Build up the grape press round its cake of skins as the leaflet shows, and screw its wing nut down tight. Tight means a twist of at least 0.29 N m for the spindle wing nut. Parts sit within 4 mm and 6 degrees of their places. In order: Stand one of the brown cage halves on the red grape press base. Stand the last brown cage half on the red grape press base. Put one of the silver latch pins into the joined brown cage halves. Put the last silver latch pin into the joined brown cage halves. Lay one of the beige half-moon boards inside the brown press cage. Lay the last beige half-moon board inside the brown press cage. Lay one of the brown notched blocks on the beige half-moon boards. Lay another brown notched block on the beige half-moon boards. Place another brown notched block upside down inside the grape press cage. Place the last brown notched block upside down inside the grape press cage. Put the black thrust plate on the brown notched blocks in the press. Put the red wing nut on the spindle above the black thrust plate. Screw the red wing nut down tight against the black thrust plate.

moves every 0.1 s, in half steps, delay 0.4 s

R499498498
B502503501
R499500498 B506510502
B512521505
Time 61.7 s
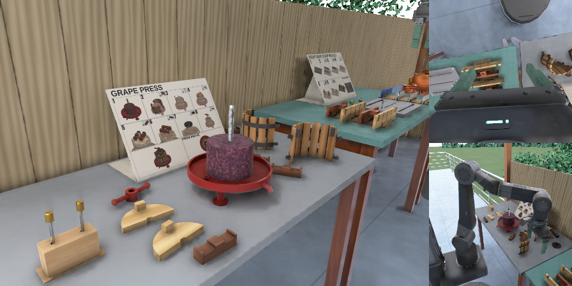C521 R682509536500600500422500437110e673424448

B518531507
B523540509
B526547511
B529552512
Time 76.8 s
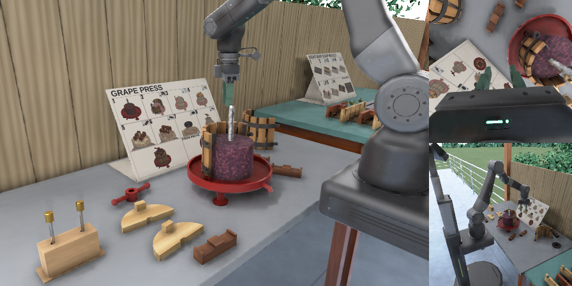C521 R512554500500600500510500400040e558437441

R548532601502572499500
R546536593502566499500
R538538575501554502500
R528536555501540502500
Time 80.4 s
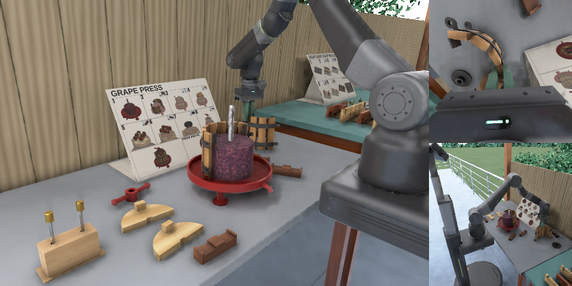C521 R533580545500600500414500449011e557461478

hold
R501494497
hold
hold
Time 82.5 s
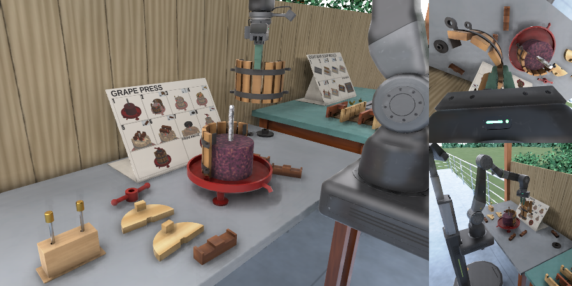C521 R534523494500600500482500402011e582426428

R500478382499444498500
R501500388499446498500
R499522398498450501500
R497552415498458501500
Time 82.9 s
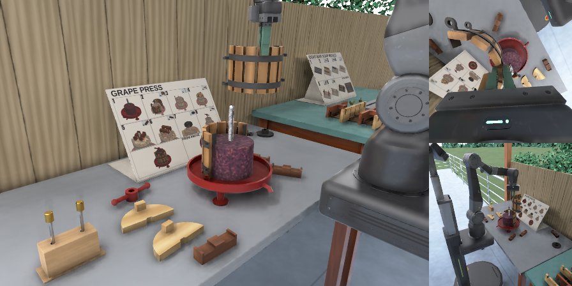C521 R534512470500600501523501403011e596422412

R496578434500466500500
R496600454500476500500
R496610475498486501500
R495606491500494500500
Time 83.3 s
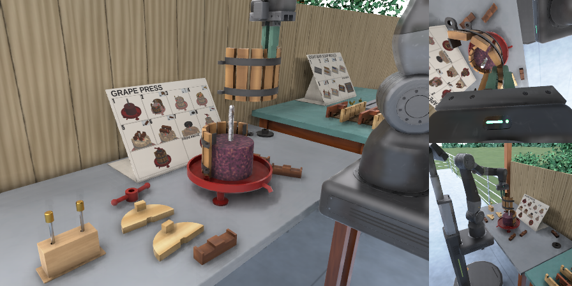C521 R534514446500600501558500419011e609422406

R492596502500498500500
R490588507
R489584513
R491578512
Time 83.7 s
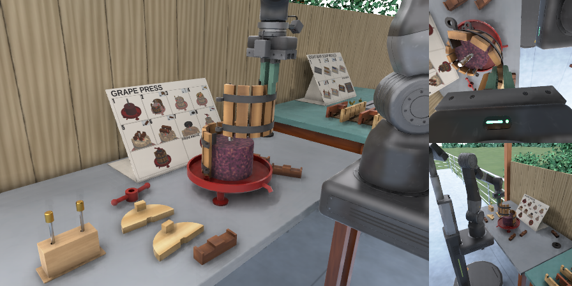C521 R533536438500600500570500429011e603422408

R490568510
R493550508
R497532506
R499514503
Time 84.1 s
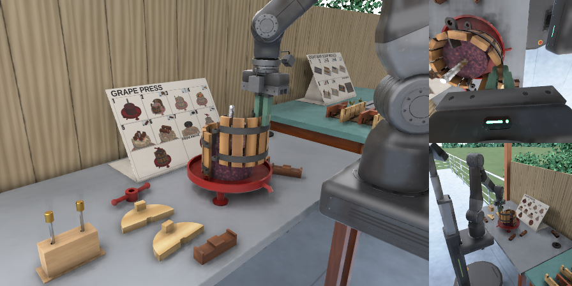C521 R531556439500600500571500429011e583424412

hold
hold
hold
hold
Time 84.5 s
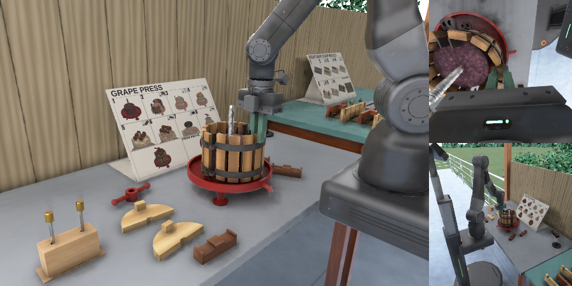C521 R529566441501600500571500429011e569427415

R503498501
R504498503
hold
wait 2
R500500500
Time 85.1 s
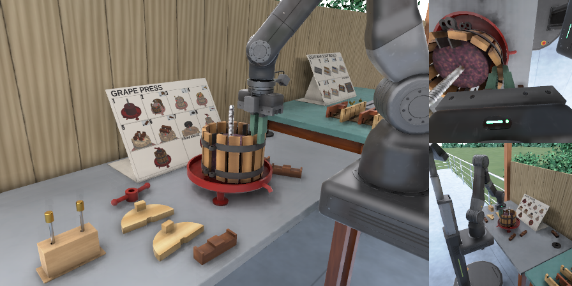C521 R530566441500600500570500429011e569428416

R500504500
R499508503
R499510503
R499506503
R496500505
R493500508
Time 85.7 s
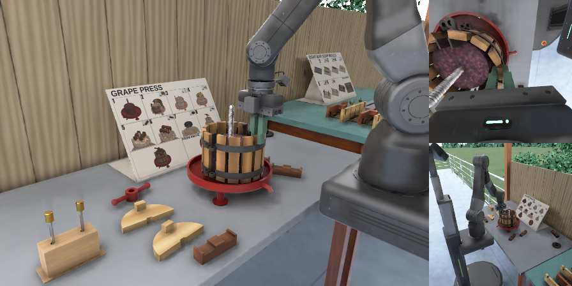C521 R529567441500600500570500429011e568428416

R493500508
R493500508
R494500510
R494500510
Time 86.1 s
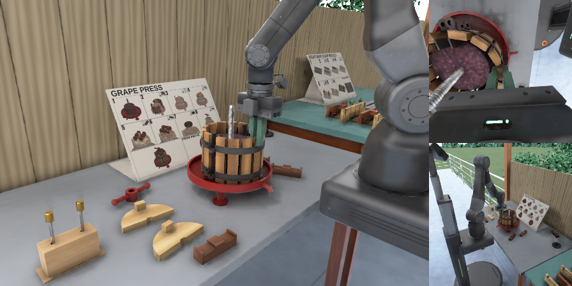C521 R529568442500600500571500429011e566429417

R493500508
R494500506
hold
hold
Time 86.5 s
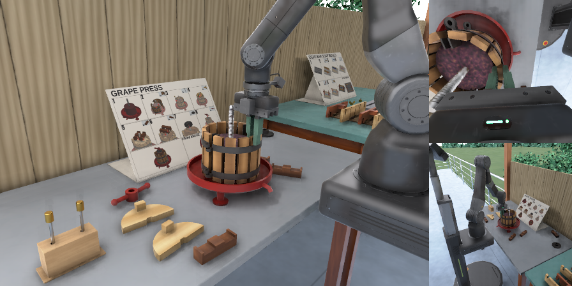C521 R527568444500600500571500429011e565429418

hold
R502498499
hold
hold
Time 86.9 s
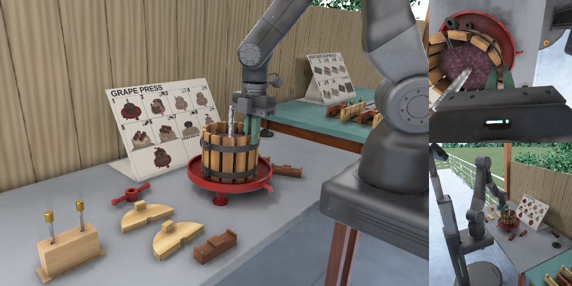C521 R526568445500600500570500429011e564430418

hold
R501500502500500500519
hold
hold
R502500499
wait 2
R500494500
R500480500
R502464499
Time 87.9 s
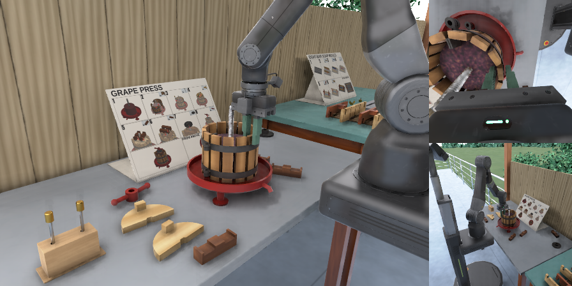C521 R526568445500600500570500429030e564430418

R501448497500502500500
R491442491500506500500
R467454472500518500500
R439472455500530500504
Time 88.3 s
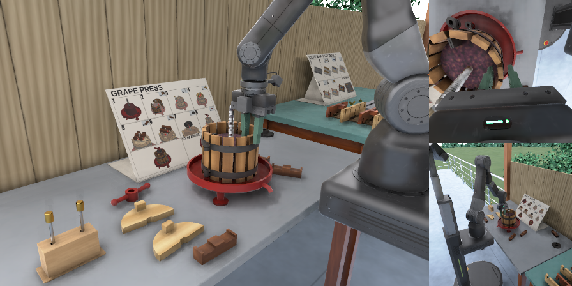C521 R525566445500600500570500429030e565429418

R419486439500540500500
R407494430500546500500
R404500427498548501500
R404506427498550501500
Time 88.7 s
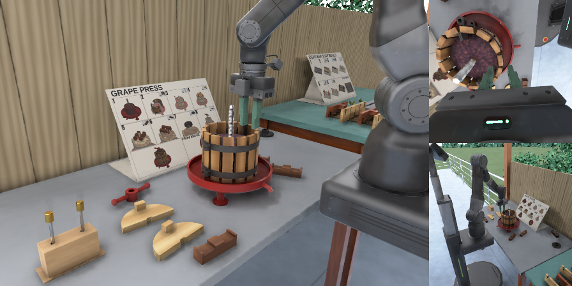C521 R522556442500600500566500424030e574426414

R403510425498550501500
R403512425499550503500
R404514427499550503500
R404514427498550501500
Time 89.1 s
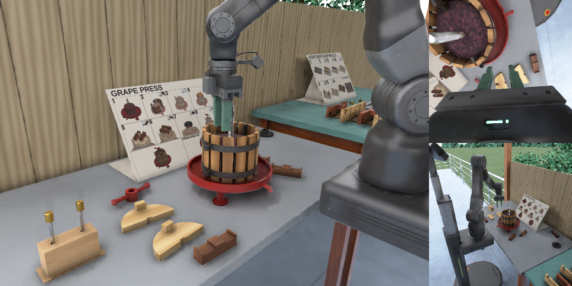C521 R503554428501600501538500407034e564429409

R404518427498550501500
R405520429499548503500
R406522428499548503500
R407526430498548501500
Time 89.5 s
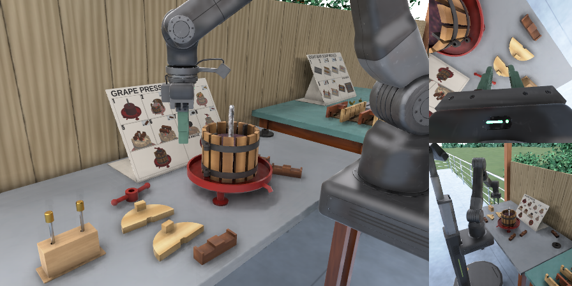C521 R481556412500600501500501400034e550436402

R408530431498548501500
R415532435499544503500
R430534447499536503500
R449532460498528501500
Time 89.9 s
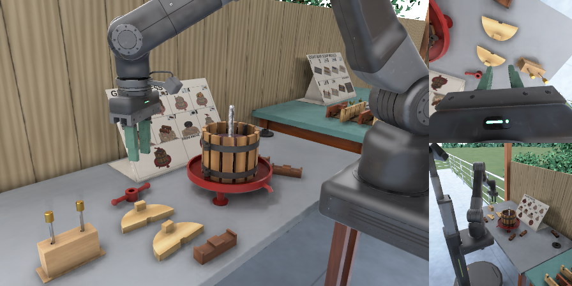C521 R460561396500600501464501407034e535447394

R469528476498518501500
R485522490501508502500
R496512497
hold
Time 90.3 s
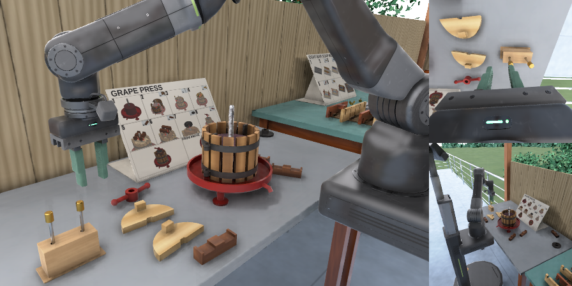C521 R441568382500600500436501423034e521462386

R503498501498500501500
hold
hold
R503512501499500503500
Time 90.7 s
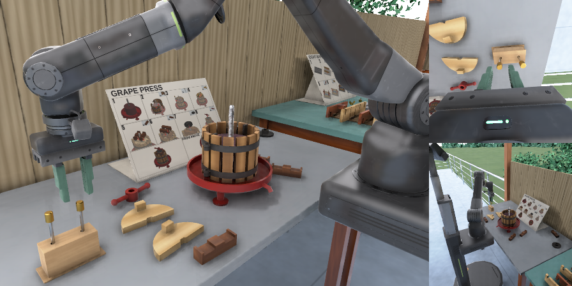C521 R436573378500600501429501429034e517469384

R505526502500502504500
R506530503
R503524501
R503514501
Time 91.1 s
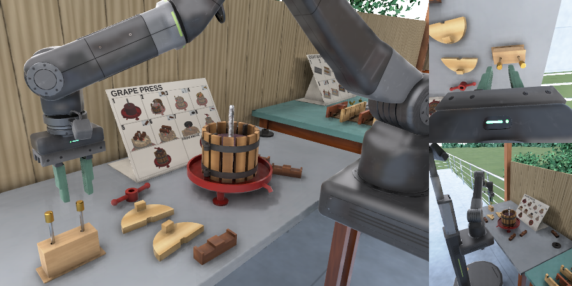C521 R436573378500600500429500429034e517468384

hold
hold
R502498499500500500466
hold
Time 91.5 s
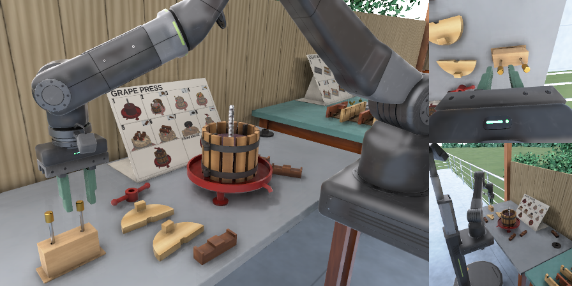C521 R437579379498600500429499430034e516470384

hold
hold
hold
hold
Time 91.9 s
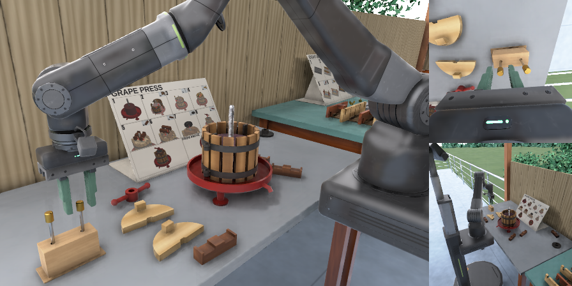C521 R437580378498600500429499430034e516470384

R503494501
R503478501
R503458501
R503440501
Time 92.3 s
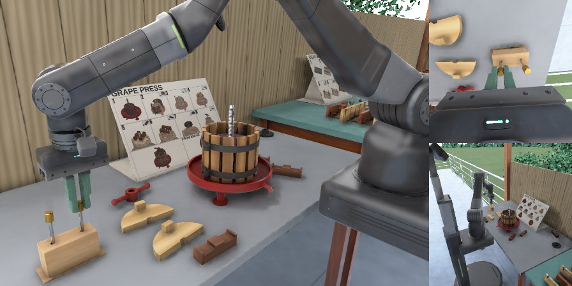C521 R437580378498600500429499430013e516471384

R504432503
R503442501
R503460501
R503480501
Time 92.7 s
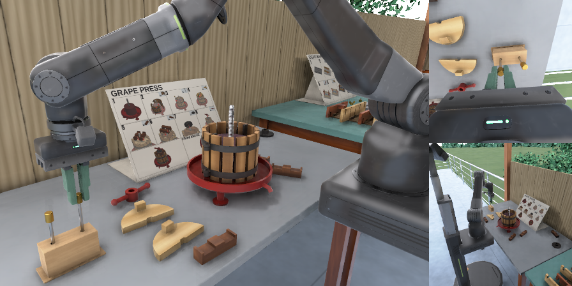C521 R437574378498600500429499430013e517468384

hold
hold
hold
hold
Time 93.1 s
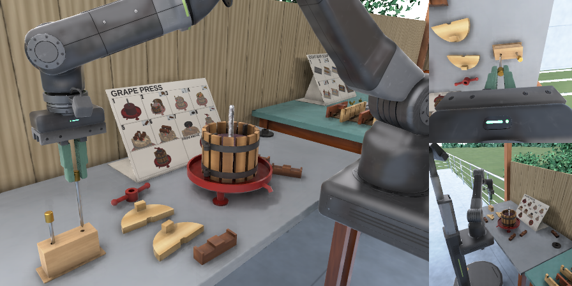C521 R437563379498600500429499430013e521463385

hold
R504498500
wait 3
R508482507500504500500
R516464516500512500500
R536446537498526501500
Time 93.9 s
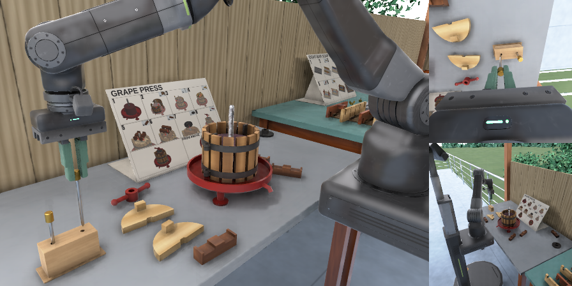C521 R437563379498600500429499430013e521463385

R554438557500540500500
R569436572500552500500
R574440578499558498500
R577444583499560498500
R580448584501560497500
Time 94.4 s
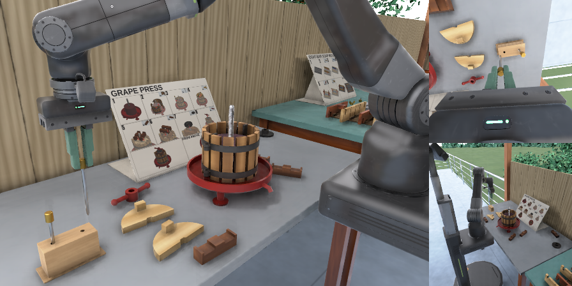C521 R441557383498600500422498437013e525457388

R581452586501562497500
R581456586500562500500
R582460588500564500500
R583462587499564498500
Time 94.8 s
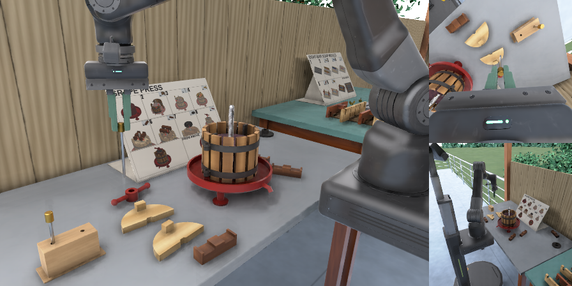C521 R456544399498600500403498475013e540443397

R582468588499562498500
R580476584501560497500
R570490574501552497500
R556504561500542500500
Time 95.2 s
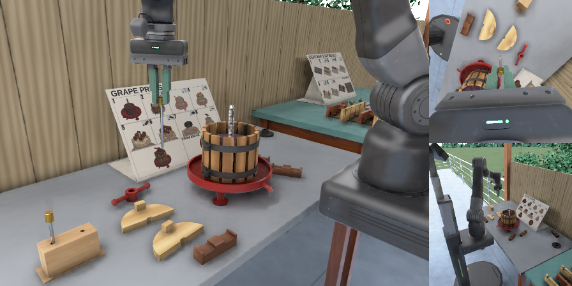C521 R474535418499600500402499522013e556433406

R537528539500526500500
R520544521502512499500
R509544509
R505530504
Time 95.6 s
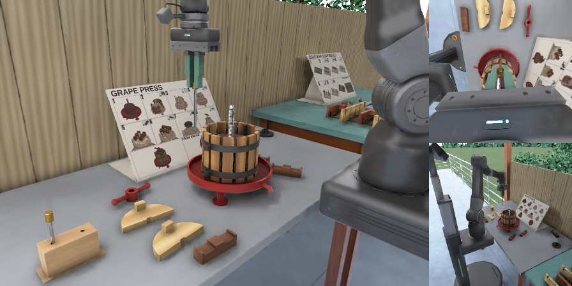C521 R492530437500600500424500564013e570427413

R504514503
R503504501
hold
hold
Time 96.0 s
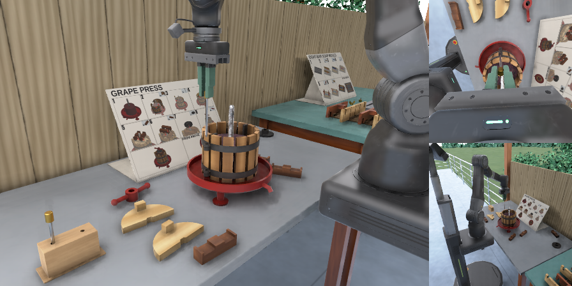C521 R495538442500600500430500571013e568428414

hold
R502502499
R504506498
R502508499
R502508499
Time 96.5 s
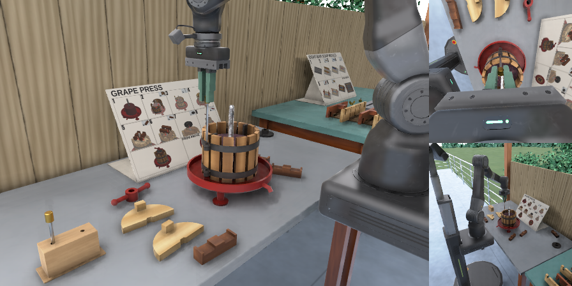C521 R496540442500600500430500571013e566428414

R503508501
R503508501
R503508501
R502508499
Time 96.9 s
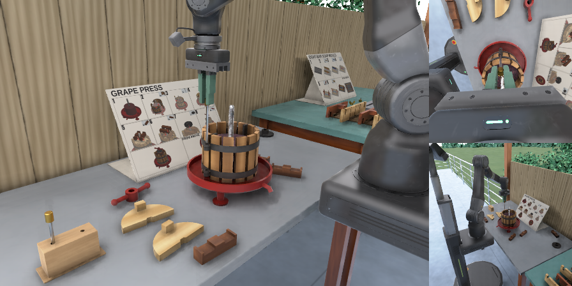C521 R496541442500600500429500571013e566428414

R502508499
R502506499
R503504501
hold
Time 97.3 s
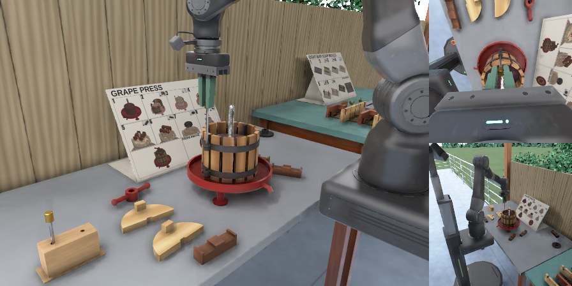C521 R496543442500600500429500571013e565429414

hold
hold
R502514499
R502532499
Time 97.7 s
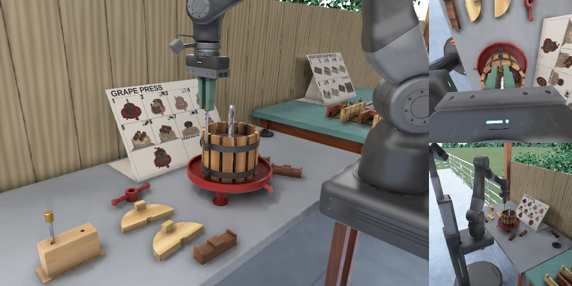C521 R496545442500600500429500571013e564429414

R503544501
R503548501
R503544501
R502536499
R502528499
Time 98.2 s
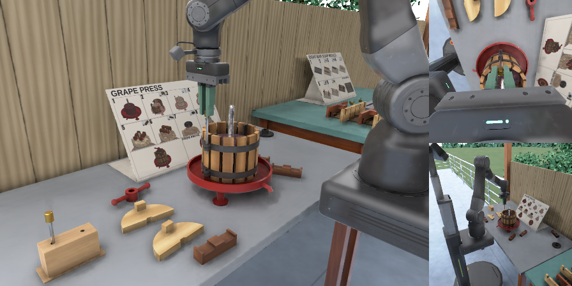C521 R496550442500600500429500571013e561430415

R503522501
R503518501
R502518499
R502518499
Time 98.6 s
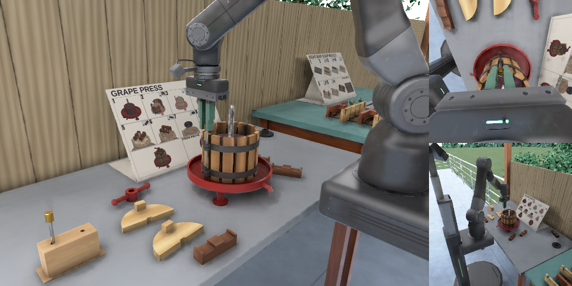C521 R496559442500600500430500571013e555433416

R503518501
R503516501
R502512499
R502506499
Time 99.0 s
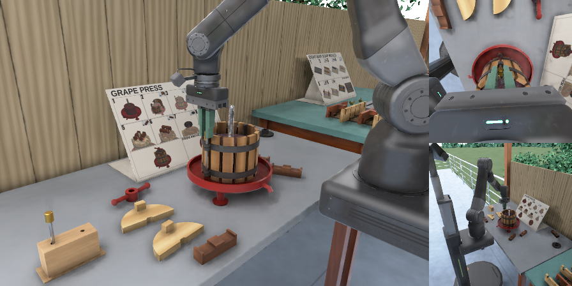C521 R496564442500600500430500571013e552435416

R503502501
hold
hold
R502498499500500500518
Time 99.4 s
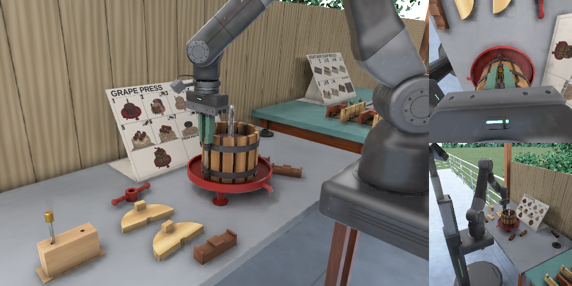C521 R496567442500600500430500571013e549437417

hold
hold
hold
hold
hold
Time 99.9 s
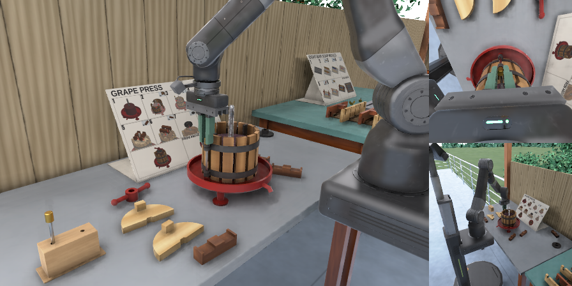C521 R496567442500600500430500571013e549437417

R503496501
R503482501
R502464499
R501446497500496500500
R493438492500490500500
R478452476500470500500
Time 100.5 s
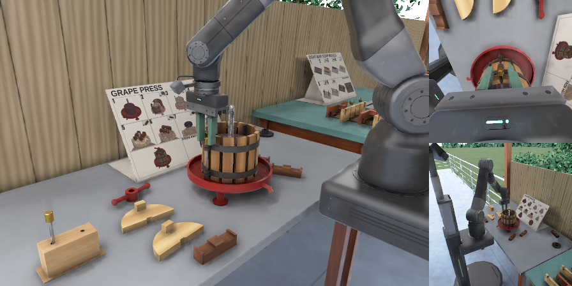C521 R496567442500600500429500571031e549437417

R461470457500446500504
R448486442500428500500
R439494433500418500500
R435500431500414500500
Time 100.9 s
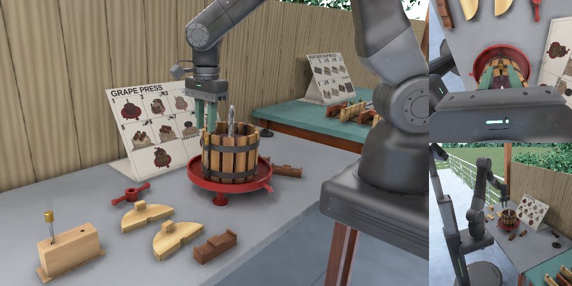C521 R495557441500600500427500568031e555433415

R435502431498414501500
R438504431498414501500
R438508431500414500500
R438510431500412500500
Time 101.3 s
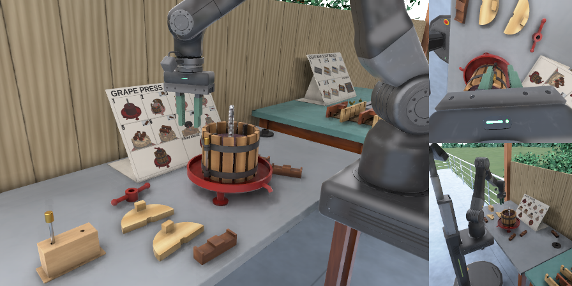C521 R484553429500600501403500524032e552434410

R436512432498412501500
R436512432498414501500
R437514430500414500500
R437516430500414500500
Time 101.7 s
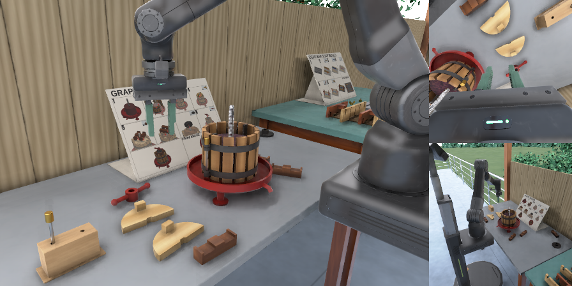C521 R469554414500600501408500460035e543440403

R438518431498414501500
R436522432498412501500
R436524432499412503500
R438526431501416502500
